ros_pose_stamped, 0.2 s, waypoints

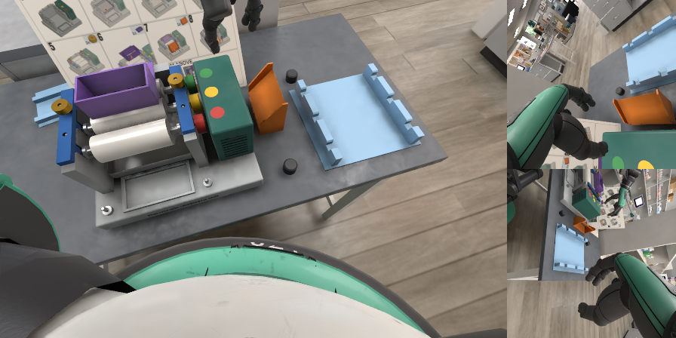R 332 -483 1123, 45 -4 -89, 16 99 4, 38, tips 15 21 124, 24 73 125, 6 73 125, -10 40 66, -21 39 60. L 471 107 1041, 21 10 -97, -77 63 -10, 63, tips 15 -8 125, 24 -87 126, 6 -86 125, -10 -40 66, -21 -39 59. Base. Head 9 60. Camera 107 10 1297, 41 8 -91, 15 -99 -2
right_pose: {position: {x: 0.3319, y: -0.4826, z: 1.1229}, orientation: {x: 0.083, y: 0.969, z: -0.002, w: 0.231}}
right_gripper: {position: 0.0376}
right_thumb: {thumb_x: 0.0154, thumb_y: 0.0206, thumb_z: 0.1243}
right_index: {index_x: 0.0236, index_y: 0.0732, index_z: 0.1252}
right_middle: {middle_x: 0.0060, middle_y: 0.0732, middle_z: 0.1250}
right_ring: {ring_x: -0.0102, ring_y: 0.0399, ring_z: 0.0663}
right_little: {little_x: -0.0214, little_y: 0.0389, little_z: 0.0596}
left_pose: {position: {x: 0.4707, y: 0.1067, z: 1.0415}, orientation: {x: -0.430, y: 0.895, z: -0.001, w: 0.119}}
left_gripper: {position: 0.0631}
left_thumb: {thumb_x: 0.0153, thumb_y: -0.0082, thumb_z: 0.1247}
left_index: {index_x: 0.0237, index_y: -0.0866, index_z: 0.1257}
left_middle: {middle_x: 0.0062, middle_y: -0.0861, middle_z: 0.1253}
left_ring: {ring_x: -0.0099, ring_y: -0.0401, ring_z: 0.0655}
left_little: {little_x: -0.0209, little_y: -0.0388, little_z: 0.0591}
base: {forward: 0.0000, left: 0.0000, turn_left: 0.000}
head: {pan: 0.152, tilt: 1.047}

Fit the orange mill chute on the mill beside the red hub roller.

right_pose: {position: {x: 0.3320, y: -0.4825, z: 1.1233}, orientation: {x: 0.083, y: 0.969, z: -0.002, w: 0.231}}
right_thumb: {thumb_x: 0.0154, thumb_y: 0.0202, thumb_z: 0.1243}
right_index: {index_x: 0.0234, index_y: 0.0737, index_z: 0.1255}
right_middle: {middle_x: 0.0060, middle_y: 0.0728, middle_z: 0.1254}
right_ring: {ring_x: -0.0102, ring_y: 0.0399, ring_z: 0.0665}
right_little: {little_x: -0.0212, little_y: 0.0390, little_z: 0.0598}
left_pose: {position: {x: 0.4782, y: 0.1036, z: 1.0353}, orientation: {x: -0.313, y: 0.939, z: -0.022, w: 0.138}}
left_gripper: {position: 0.0599}
left_thumb: {thumb_x: 0.0153, thumb_y: -0.0092, thumb_z: 0.1247}
left_index: {index_x: 0.0237, index_y: -0.0856, index_z: 0.1257}
left_middle: {middle_x: 0.0062, middle_y: -0.0851, middle_z: 0.1253}
left_ring: {ring_x: -0.0100, ring_y: -0.0406, ring_z: 0.0664}
left_little: {little_x: -0.0205, little_y: -0.0389, little_z: 0.0594}
base: {forward: 0.0000, left: -0.0001, turn_left: 0.000}
